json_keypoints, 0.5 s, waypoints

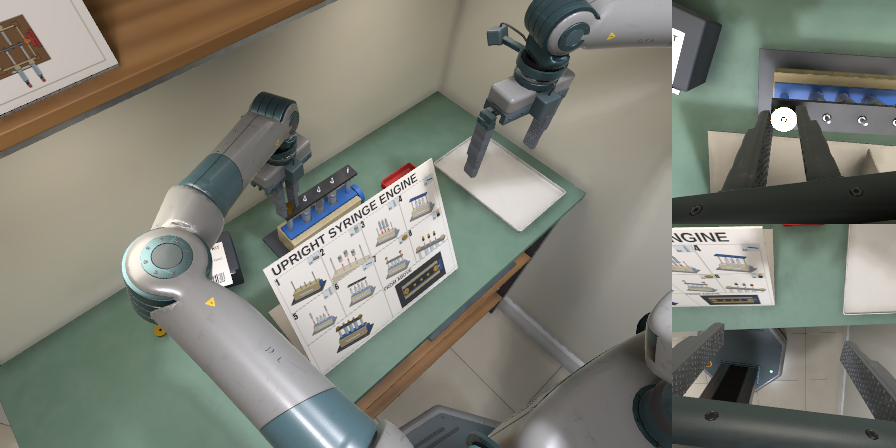R 482 -202 366, 0 0 -100, 0 -100 0, 128. L 702 138 175, 0 0 -100, 39 -92 0, 26. Base. Camera 138 333 977, 49 -27 -83, -49 -87 0
{"right": {"points": [482.3, -202.5, 485.6, 482.0, -128.5, 365.6, 482.0, -276.5, 365.5]}, "left": {"points": [701.9, 137.4, 295.5, 711.2, 116.1, 175.5, 693.1, 158.9, 175.5]}, "base": [0.0, 0.0, 0.000]}

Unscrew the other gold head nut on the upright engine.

{"right": {"points": [482.2, -202.4, 485.7, 482.0, -128.3, 365.8, 482.0, -276.3, 365.7]}, "left": {"points": [702.4, 137.9, 294.6, 712.3, 138.6, 174.6, 692.2, 137.8, 174.6]}, "base": [0.1, -0.1, 0.000]}
